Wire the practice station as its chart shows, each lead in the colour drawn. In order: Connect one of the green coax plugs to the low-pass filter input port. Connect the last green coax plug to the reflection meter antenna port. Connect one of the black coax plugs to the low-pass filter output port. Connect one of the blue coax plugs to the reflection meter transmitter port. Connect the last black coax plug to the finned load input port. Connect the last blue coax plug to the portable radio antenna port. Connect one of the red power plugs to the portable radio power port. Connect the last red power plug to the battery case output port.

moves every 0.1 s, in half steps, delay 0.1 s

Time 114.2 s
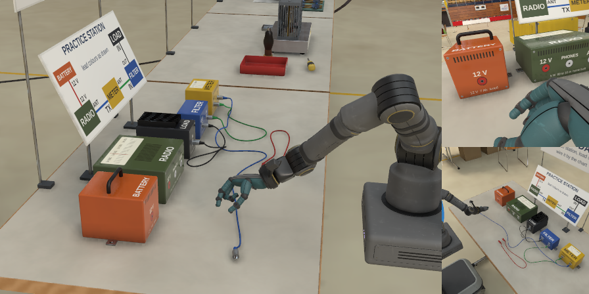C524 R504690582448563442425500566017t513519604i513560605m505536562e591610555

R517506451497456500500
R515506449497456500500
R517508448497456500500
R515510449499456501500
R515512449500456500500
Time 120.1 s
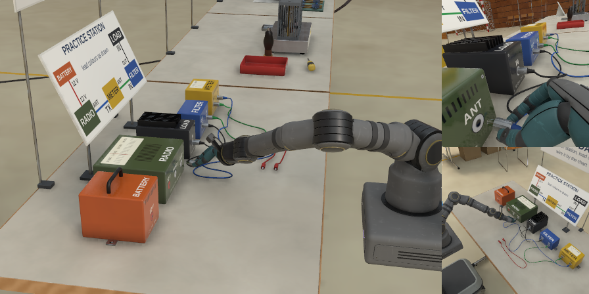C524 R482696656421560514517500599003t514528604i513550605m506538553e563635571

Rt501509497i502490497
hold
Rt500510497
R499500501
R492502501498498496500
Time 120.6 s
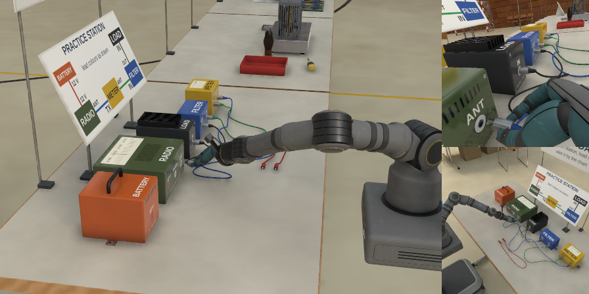C524 R481696656421560514517500599004t514528604i514551605m506538553e562636572

R484502500498496490500
R482498500498496490500
R483498501
R487498502
R487500502
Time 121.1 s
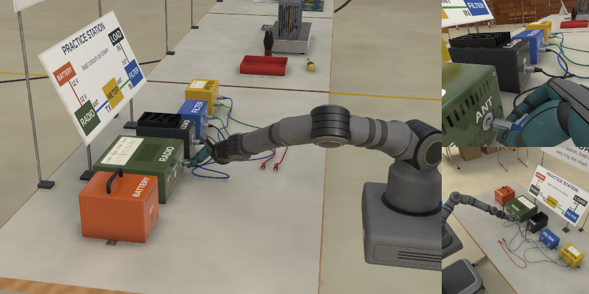C524 R478696656424564512515500599004t514528604i514551605m506538553e562634575

R484500500t502512496i502488495
R483500498t503514495i502485494
R483500498t503516494i503483493
R481498497t503519493i503481492
R479498497t503521492i503479491
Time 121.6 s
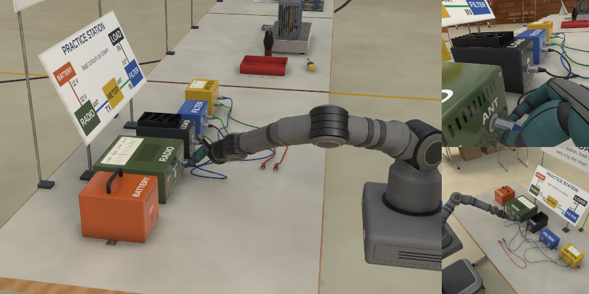C524 R476696656424564512516500599003t513528604i514551605m506538553e561635576

R477498496t504522491i503476489
Ri502476488
R484500494t506522491
Ri505476489
hold
hold
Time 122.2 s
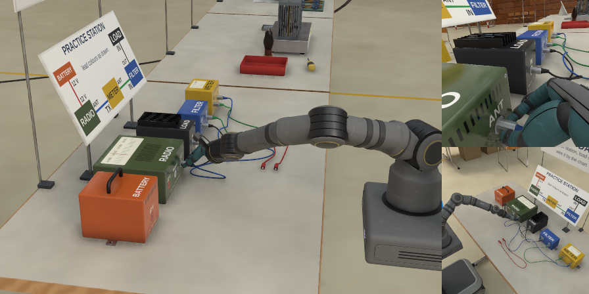C524 R475696656424564512516500599002t511529604i513551605m506538553e561635577

R493500496
R499500499
R503500500t508522490i505477489
R504500501
R504500501
hold
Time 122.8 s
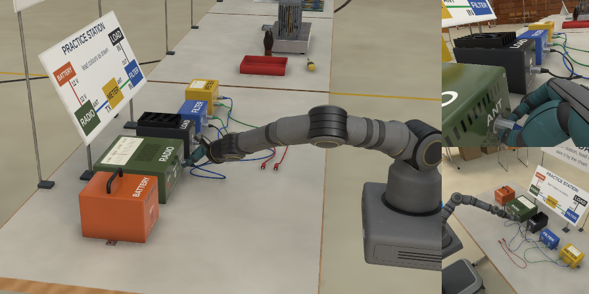C524 R475696656424564512515500599003t513529604i513551605m506538553e561635577

hold
hold
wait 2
R504498501
hold
hold
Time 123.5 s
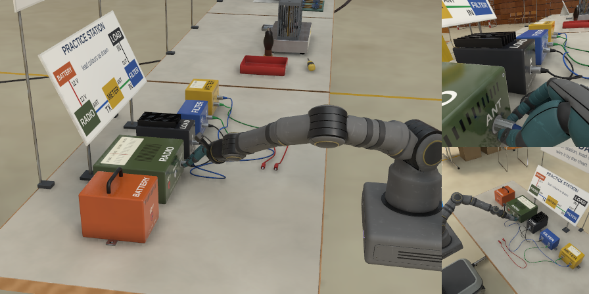C524 R475696656424564512515500599003t514529604i513550605m506538553e561635577

hold
R503496503t502512496i502488496
R503494503t499500500i500499500
R507486501t500499500i500501500
R514478499t501499500i500502500
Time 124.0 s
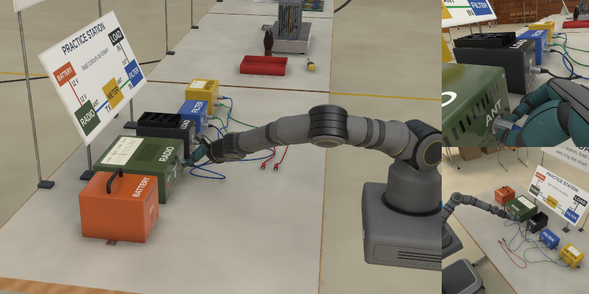C524 R476696656424564511515500599005t513527604i513551605m506538553e561634577

R534466495t501499500i500502500
R549460493t500496500i500504500m500500501
R563460489t499492500i500507500m500499504
R566466489
R556476491m500499506
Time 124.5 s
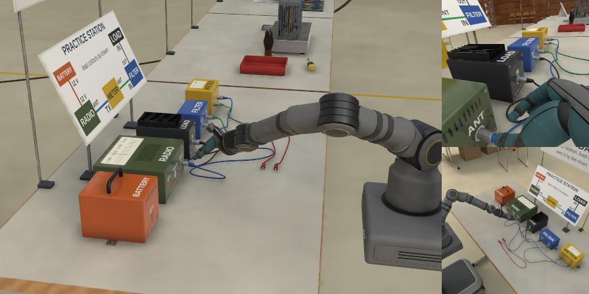C524 R485688655424564512515500599012t514522604i513557605m506537555e566626573

R541486493m500500505
R521494497i500501500m500500505
hold
R501498501
hold
hold
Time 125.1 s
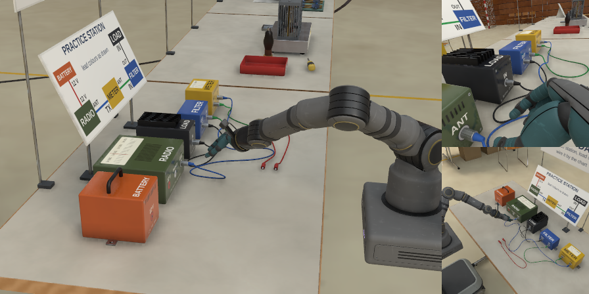C524 R492686653424564512515500599017t513519604i513560605m506536562e570621569

hold
R499500501m500500501
R497500500
hold
hold
R499500501
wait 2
B500499500
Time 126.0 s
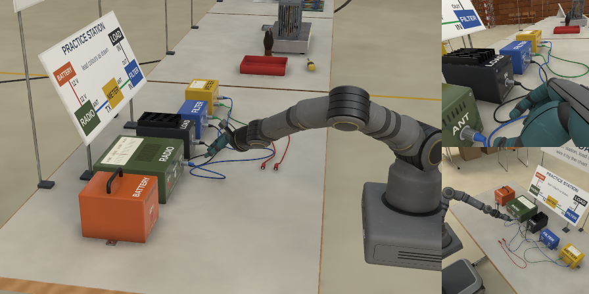C524 R492686653424564512515500599017t513519604i513560605m506536563e570621570

B500492500
B500479500
B500464500
B500451500
B500442499
